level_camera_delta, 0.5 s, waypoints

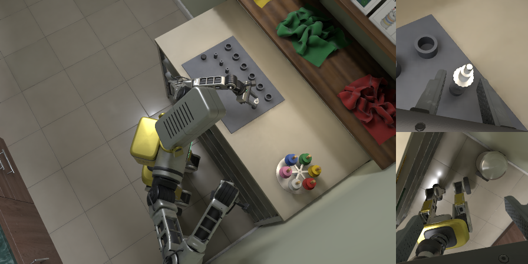R 98 1193 137, 0 100 0, -24 0 -97, 110. L 324 1578 722, 69 70 -17, -25 0 -97, 43. Base. Camera 1666, 1 95 32, 100 -1 0

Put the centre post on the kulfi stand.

R500500500 L507508498500500500500 B500500500
